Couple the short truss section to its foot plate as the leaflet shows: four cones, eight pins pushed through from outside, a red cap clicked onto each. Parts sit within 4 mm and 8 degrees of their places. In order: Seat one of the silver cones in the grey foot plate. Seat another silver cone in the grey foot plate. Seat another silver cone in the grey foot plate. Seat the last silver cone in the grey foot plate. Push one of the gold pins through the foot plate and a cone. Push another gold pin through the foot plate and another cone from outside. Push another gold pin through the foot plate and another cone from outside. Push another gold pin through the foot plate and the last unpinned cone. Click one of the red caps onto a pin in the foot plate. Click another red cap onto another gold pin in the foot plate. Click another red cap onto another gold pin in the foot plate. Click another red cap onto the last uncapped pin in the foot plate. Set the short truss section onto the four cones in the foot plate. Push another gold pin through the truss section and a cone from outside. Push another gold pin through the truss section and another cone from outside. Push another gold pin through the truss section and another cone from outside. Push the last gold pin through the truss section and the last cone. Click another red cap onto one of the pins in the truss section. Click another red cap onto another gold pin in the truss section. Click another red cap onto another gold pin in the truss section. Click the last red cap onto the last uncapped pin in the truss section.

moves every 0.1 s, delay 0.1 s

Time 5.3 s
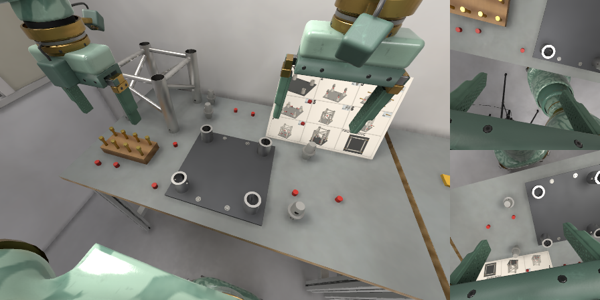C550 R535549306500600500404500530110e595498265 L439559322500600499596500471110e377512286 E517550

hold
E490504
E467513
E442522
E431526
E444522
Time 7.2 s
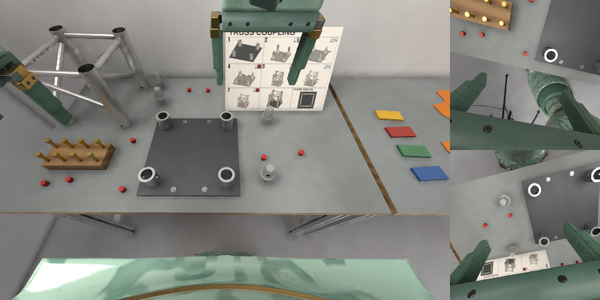C557 R511547315500600500400500500110e580495295 L415557302500600499600500500110e366510250 E500557

B525531500
B525532500
B525531500
B524529500
B523528500
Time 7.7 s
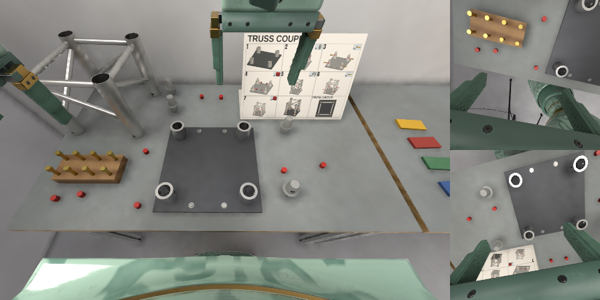C557 R511547315500600500400500500110e579495296 L415557302500600499600500500110e365510251 E500557

B519523500
B515518500
B510512500
B505506500
hold
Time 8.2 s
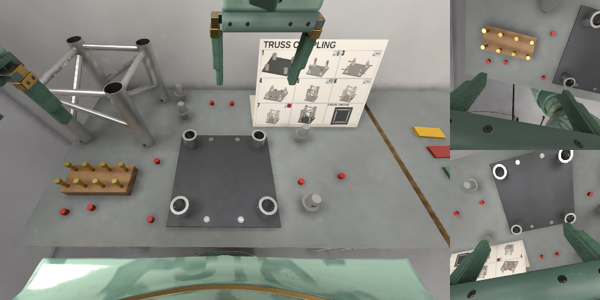C557 R511547315500600499400500500110e581495294 L415557302500600499600500500110e366510249 E500557

hold
hold
hold
R506506503500500500460 L503505504500500500460
R514514507501500500460 L508511509501499500460e503503513
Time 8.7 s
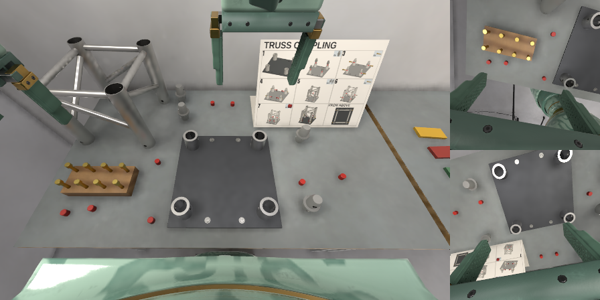C557 R511547315500600500400500500109e581496295 L415557302500600499600500501110e366510250 E500557

R526527513502502500469 L518522515502496501466e505507524
R535537519504503499500 L527531520504493503500e509507534
R541544523506505498500 L535536523507489504500
R545547525508506498500 L541538525509485504500
R545547525510507498500 L542536529511484504500
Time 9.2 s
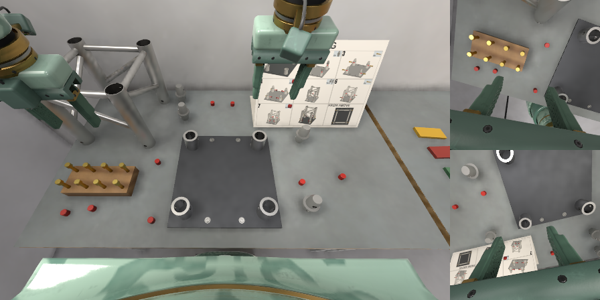C557 R530568326502600508400502507064e596507294 L429574313493600507598506517064e374510269 E500557

R546547525512508498500 L541533534512484503500
R545547525512509498500 L538531540511486501500
R545546525512509499500 L535529544510488500500
R545546526511507499500 L530527548510490499500
R544545525509506499500 L526526552509492499500
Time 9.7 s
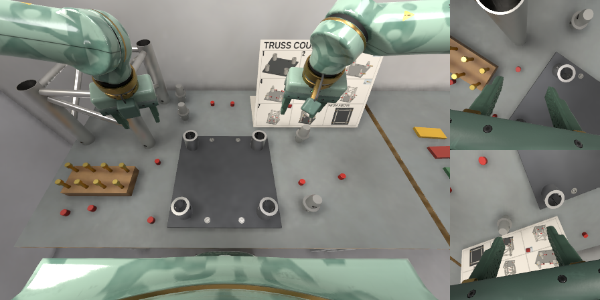C557 R554593339507596527402501521064e610521288 L448591335485597522591505541064e396511293 E500557

R538539521507504500500 L521525554507494499500
R531532517505503500500 L516525555506495499500
R522522512 L511524556505496500500
R513513507 L507522554504498500500
R506505503 L504518546503499499500
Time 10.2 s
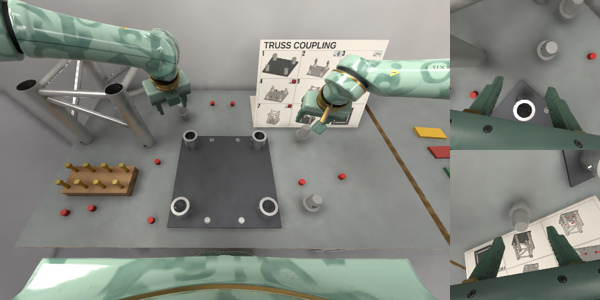C557 R568609347509594533403500526064e615530285 L456604363483595528587501549064e414525305 E500557

L501514537503499499500
R500499500 L500509527
L499506518
L500502509
L499499503
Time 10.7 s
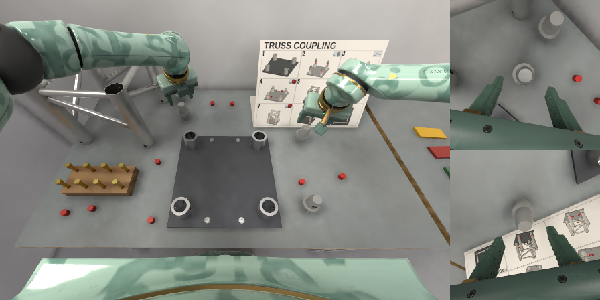C557 R569609347509594533403500526064e615531285 L456610376483594529587500550064e422533308 E500557

hold
hold
hold
hold
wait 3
L500499500e499504500
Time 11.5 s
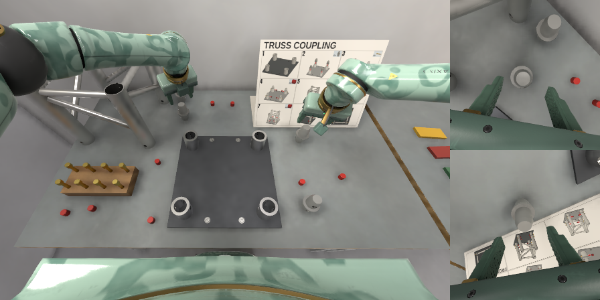C557 R569609347509594533403500526064e615531285 L456610376483594530587500550064e421533308 E500557

Le494515499
Le492523498
Le492527497
L500499500e495527497
Le497528496
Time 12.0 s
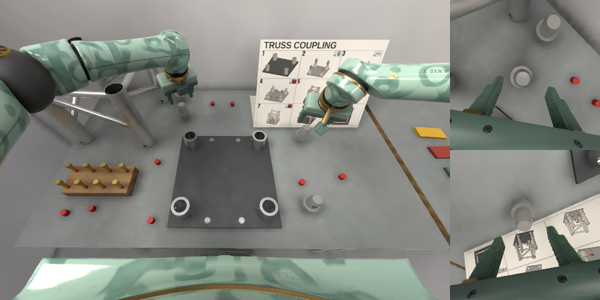C557 R569609347509594533403500526064e615531285 L456609376483594529587500550064e418544307 E500557

L500499500e500527496
Le502527495
Le504527495
Le507528494
L500500500e509527493
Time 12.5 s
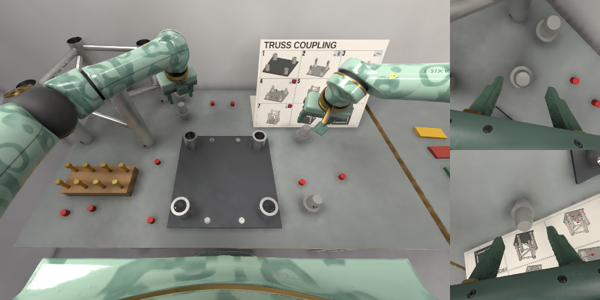C557 R569609347509594533403500526064e615531285 L456609376483594529587500550064e420558304 E500557

L499499500e511526493
Le510519495
hold
L500500500
hold
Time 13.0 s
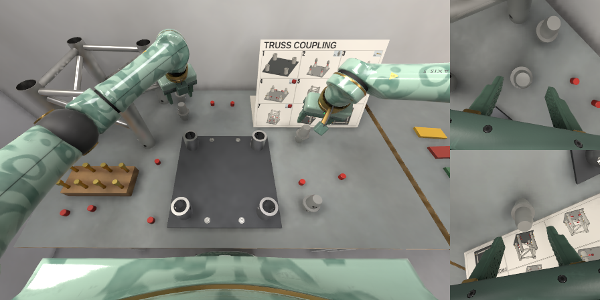C557 R569609347509594533403500526064e615531285 L456609376483594530587500550064e423566302 E500557

hold
L500491492
L500483484
R500499499 L500474476500502500500
L500468469499504500500
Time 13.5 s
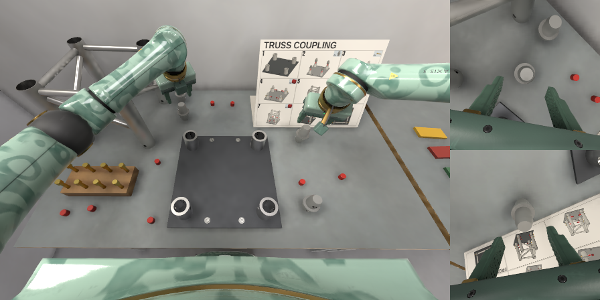C557 R569609347509594533403500526064e615531285 L456603371483594530587500549064e418566301 E500557

L500462462498509499500
L500459459498516498500
L500462463497523497500
L499470471497528496500
L499482484498528497500
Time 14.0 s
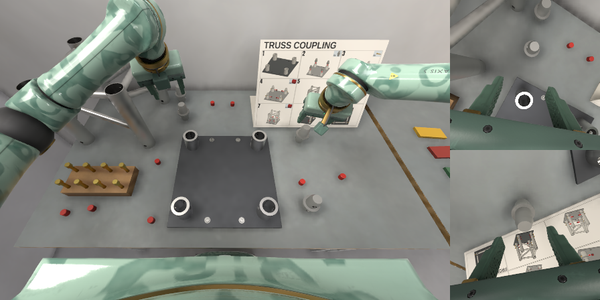C557 R569609347509594533403500526064e615531285 L456584353498595531598496518064e404560298 E500557

L498492496500526499500e495511493
L497506510502521501500
L497518523503516503500
L498530532503512503500
L498538536503510502500
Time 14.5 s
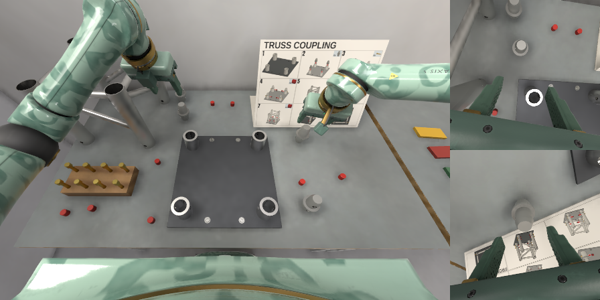C557 R569609347509594533403500526064e615531285 L455592362508594532598498480064e407570295 E500557

L499539534503507501500
L500533528502503501500
L500525521
L500517515502501500500
L500514512
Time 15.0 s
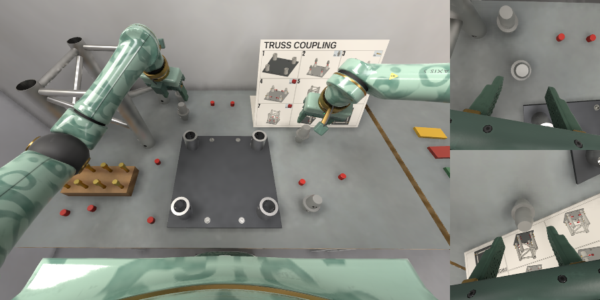C557 R569609347509594533403500526064e615531285 L454606373509594532597500474064e416576295 E500557

L500513511
L500508507
hold
hold
hold
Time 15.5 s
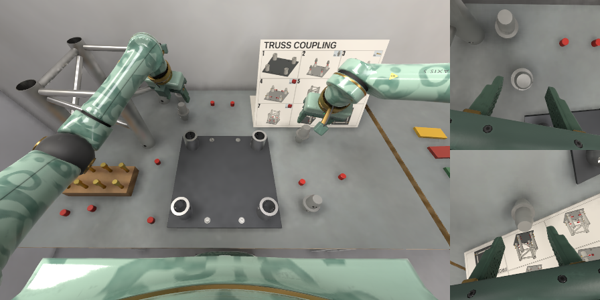C557 R569609347509594533403500526064e615531285 L454610376509594533597500474064e418576296 E500557

R500506501 L500506501
R501514502 L500514502
R501522504 L501523503
R501526504 L501526503
R501523504 L500524503
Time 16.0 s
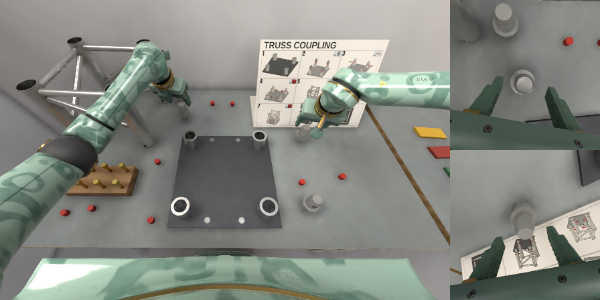C557 R569618349509594532403500526064e614535287 L455618377509594533597500474064e419578295 E500557

R501516503 L500517503500500500500
R500511501 L501511502
R500507500 L500507501
R500503500 L500504500
hold
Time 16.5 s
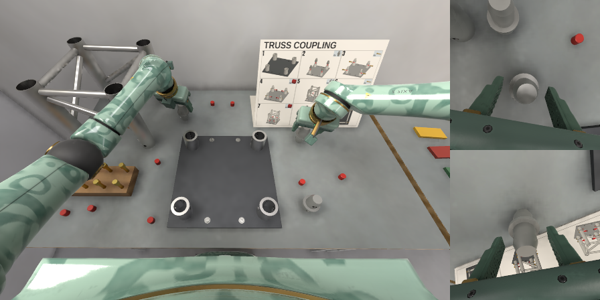C557 R569624350509594533403500526064e612538288 L455625378509594533597500474064e421579295 E500557

hold
R500499499500500500460 L500499499500500500460
R500500499500500500460 L500499499500500500460
R500500500500500500460 L500499499500500500460
R500500500500500500468 L500499500500500500490
L500499500500500500490
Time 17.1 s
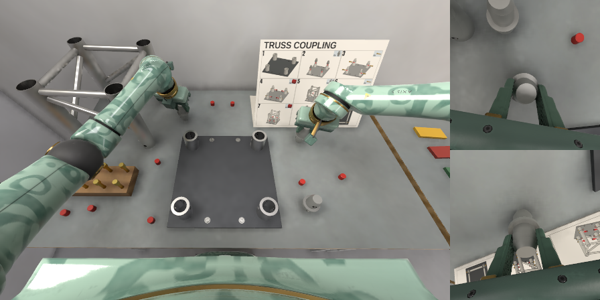C557 R569624350509594533403500526033e612538288 L455624378509594533597500474033e421579295 E500557

L500499500500500500490
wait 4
R500493500 L500491499
R500484500 L500482499
R497475500 L500477498
R491469499501498500500 L502476495500501500500
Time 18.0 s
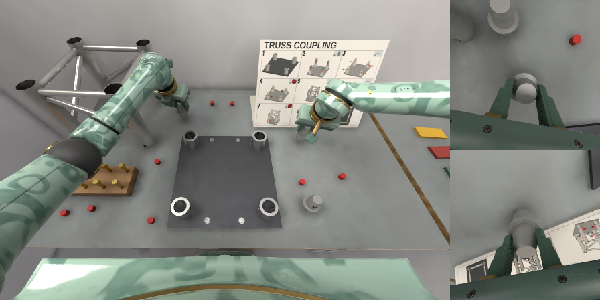C557 R569620350509594533403500526033e613536287 L455620378509594533597500474033e420578295 E500557

R478466500501494499500 L505476490500503500500
R466467500501489498500 L508475484500506500500
R454469495501483498500 L514474474501512500500
R448473490501478499500 L519472464502518500500
R448481485500478500500 L521473455501523500500
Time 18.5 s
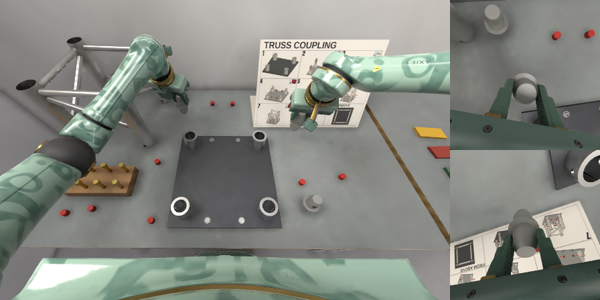C557 R553603349504593536400502506033e607527292 L460607369514593533592500461033e415578293 E500557

R452490484498482501500 L518479451498524500500
R457498488498488502500 L513492451497519500500
R464504492499493501500 L508502455498512500500
R475506495 L504506467499506500500
R485504496 L503506479e495508491
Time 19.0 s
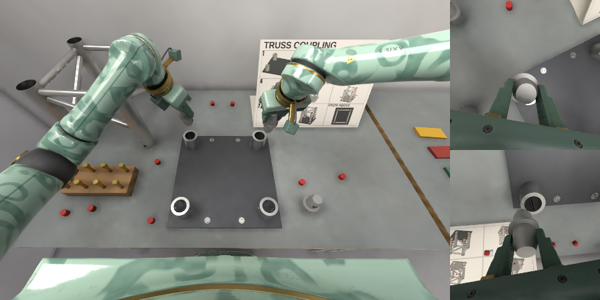C557 R530601343494594533402501482033e597526299 L467601346523594526576500435033e406581287 E500557

R493501498 L502504490
R498500499 L501501496
hold
hold
R501504499 L499505500
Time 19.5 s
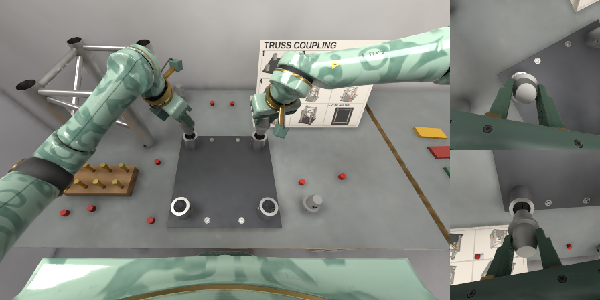C557 R527602342494594534402500482033e595527300 L468602343523594525575499434033e406582286 E500557

R501510500500500501500 L499511500
R500514500 L500515500
R500515499 L500515500501500500500
R500518499 L500518499
R500520499 L500520499
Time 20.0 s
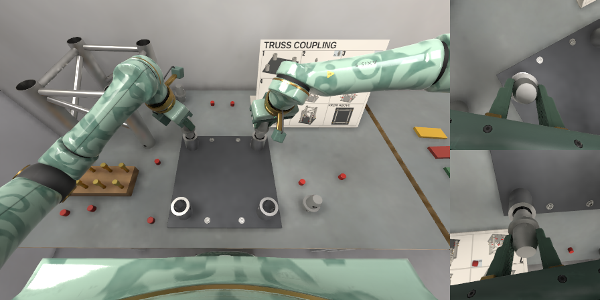C557 R528610342493594533402500482033e595531300 L467611343523594526575500434033e407586283 E500557

R500518500 L500519499
R500514499 L500514499
R500507499501500500500 L500507499
L500502499
hold
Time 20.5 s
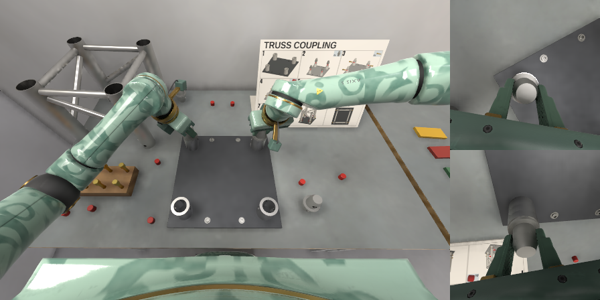C557 R527616343493594534402500482033e594535301 L467617343523594526575500434033e407589280 E500557

hold
R501501500500500500531 L500501500500500500531
hold
hold
hold
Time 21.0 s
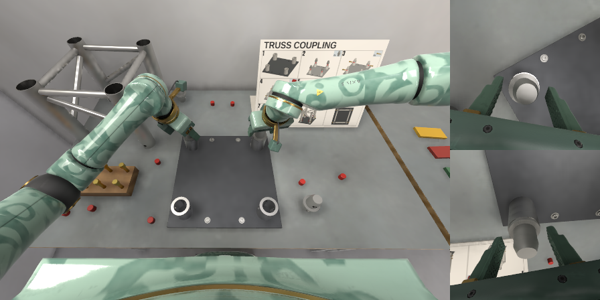C557 R528616343493594534402500482064e594535301 L468617343523594526575500434064e407590280 E500557

R500495499 L500495499
R500487499 L500488499
R499477499499502500500 L499477499e499491508
R496469497498505502500 L498465499e497484514
R492467493497512504500 L494453501499498500500e492474519
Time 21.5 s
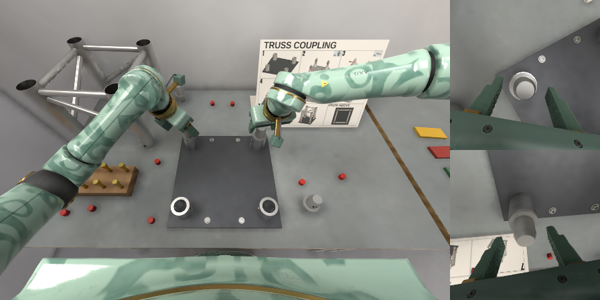C557 R527606342493594533401497487064e595530300 L467606343523594526575500434064e406586283 E500557

R488471489495522506500 L488446502498495500500e487463523
R485477487493529507500 L480442503497491501500e482453523
R485484487493532507500 L473443504495486503500e480445521
R487489487494534506500 L466445506493482505500e480439516
R489492487494534505500 L460448507491478506500e481436511
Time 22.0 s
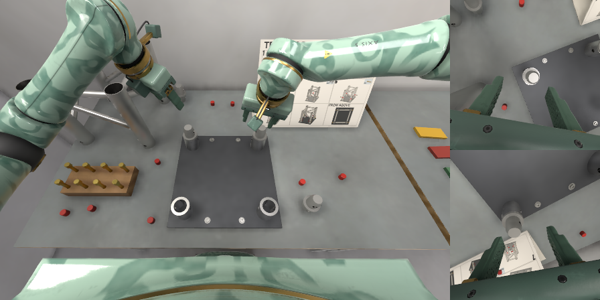C557 R520597336498597525408488536064e590527302 L456579345514596524587499451064e397561294 E500557

R490494487495534504500 L456453507492474506500e481438504
R490496488496534503500 L453460508496470506500e482448497
R491497488497535503500 L452467509501467504500e482462491
R492498488497535503500 L452476509506467501500e481478486
R492499488497534503500 L453486509508469499500e480492483
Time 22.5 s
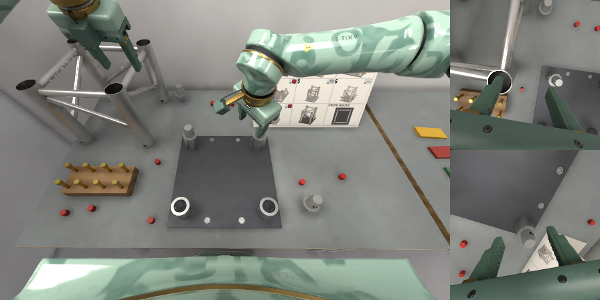C557 R515595330505598517449488585064e583529305 L431560350495597523600504504064e387537291 E500557

R492499488497535503500 L450494509509470498500
R493500488496535503500 L452502507508476498500
R493500488496534503500 L458505505505485499500
R493501487495534502500 L468506503503492500500
R494502487494534502500 L479505502
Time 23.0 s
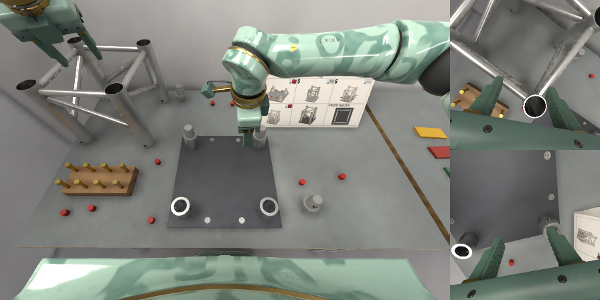C557 R511595323508600505510494599064e579533307 L408560353487594531592499540064e378539282 E500557

R494502487494534502500 L488502501
R494502486494534502500 L495500500500500501500
R493503486492534501500
R493504485491534500500
R493503484491534499500
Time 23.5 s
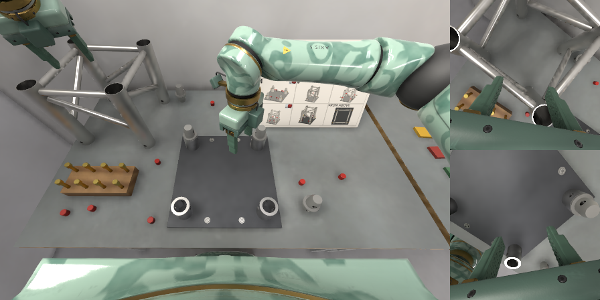C557 R507597315503599486572508569064e577542307 L405561353486594531591500541064e377540281 E500557

R493504484491534497500
R493505483491534496500
R492505482491533494500e494522498
R491505481492531493500e492522498
R489505481493527492500
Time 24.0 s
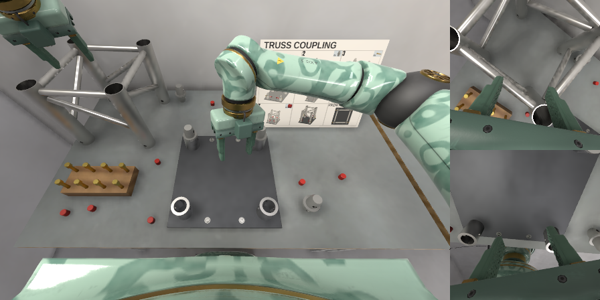C557 R504599307500596471598506520064e574552306 L405561353486594531591500541064e377540281 E500557

R489504483494520493500
R490502487497512496500
R494501492
R497500496500501500500
hold
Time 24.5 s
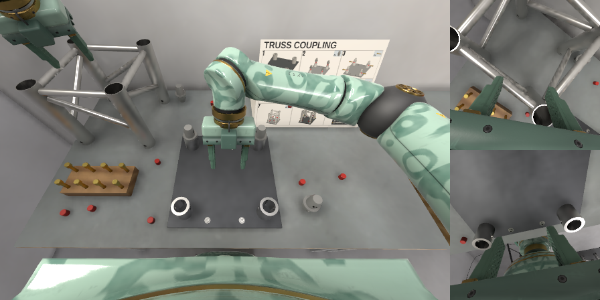C557 R499600301500594466600500499064e571556306 L405561353486594531591500541064e377540281 E500557

hold
hold
B500499497
B501497486
B502494472
R502500500 B502490458
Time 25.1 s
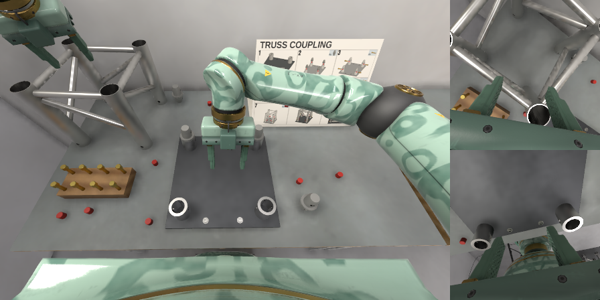C557 R500600301500594466600500500064e571556306 L405561353486594531591500541064e378540281 E500557

B503486446
B503484436
B503483429
B503482426
B504481426
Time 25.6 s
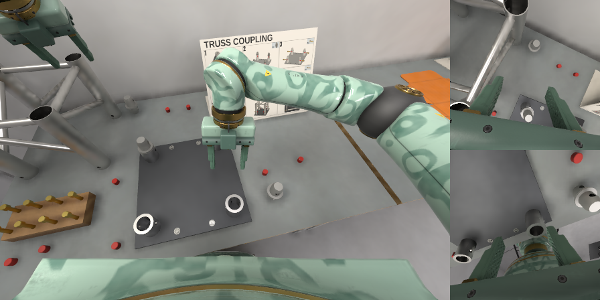C557 R500600301500594466600500500064e571556306 L405561353486594531591500541064e378540281 E500557

B503482429
B503484437
B503487446
B502490458
B501493473
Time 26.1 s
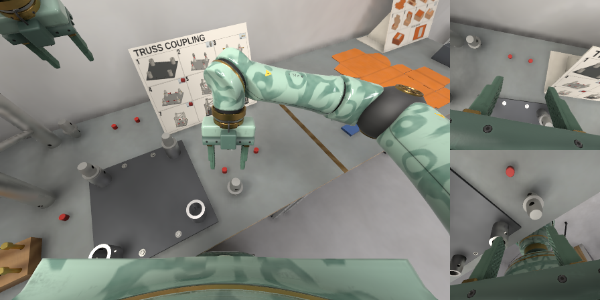C557 R499600301499594466600501500064e570556306 L405561353486594531591500541064e377540281 E500557

B501497487
hold
hold
hold
hold
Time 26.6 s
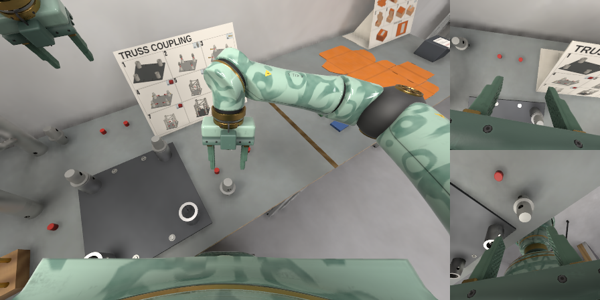C557 R499600301500594466600500500064e571556306 L405561353486594531591500541064e377540281 E500557

hold
hold
R500509498 L494505499
R501519496 L486511498500498500500
R502521495 L474521498499493499500
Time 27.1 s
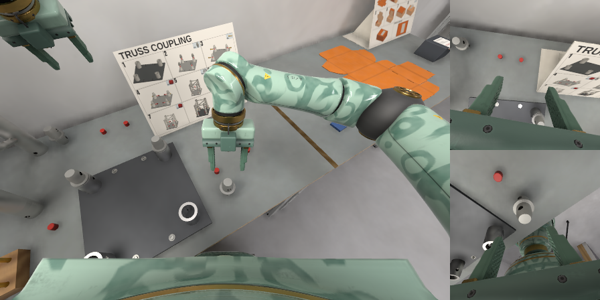C557 R499604301499594466600500500064e571558305 L402563353486594531591500542064e376541280 E500557

R501517496 L463530497498486498500
R500510498 L455536495498478498500
L452538494498471498500
L454537495498467499500
L456535495498465499500
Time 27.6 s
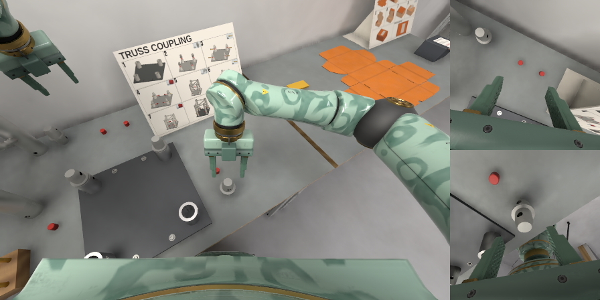C557 R500609300500594466600500500064e571561304 L379582351478596520565500576064e372546273 E500557

L456535495499465500500
L455536494500465502500
L455536494501469503500
L457534495501474503500
L461531496501481503500
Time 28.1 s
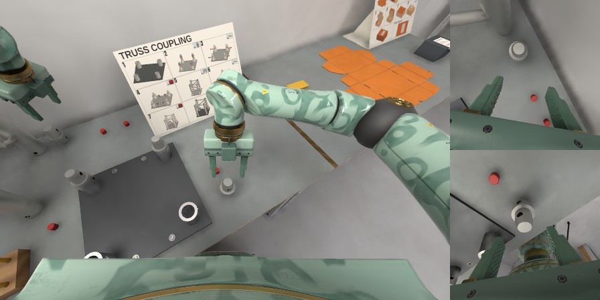C557 R500609300499594466600500500064e571561304 L353603347468595502508501600064e374551274 E500557

L469526497501488503500
L479518498
L487510499501498501500
L494504500
hold
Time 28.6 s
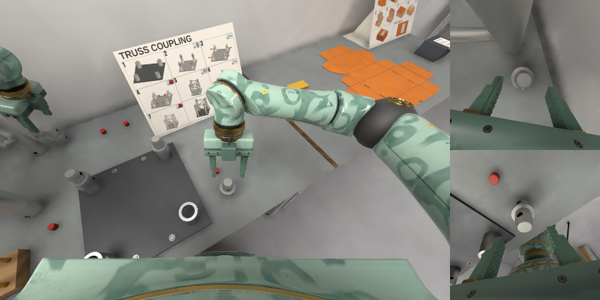C557 R500609300499594466600500500064e571561304 L345610346466594500500500600064e376554275 E500557

hold
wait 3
L501499500
L502499500
hold
hold
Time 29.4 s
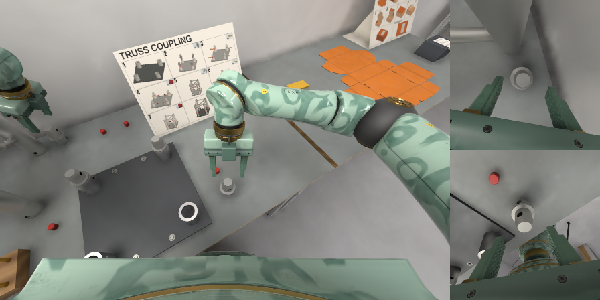C557 R500609300499594466600500500064e571561304 L345610347466594500500500600064e376554275 E500557

hold
R500506498 L499506499
R500514496 L497514498
R501522495499501499500 L495521498500501500500
R501525495 L494524498
R500522496500500500500 L496522499
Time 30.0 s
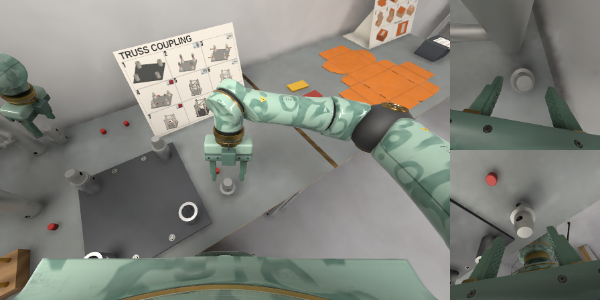C557 R500617298500594465600499499064e571566302 L343618346466594500501500600064e377557276 E500557

R500517496 L498516500
R500512497 L498511499500500500500
R500508498 L498507499
hold
hold
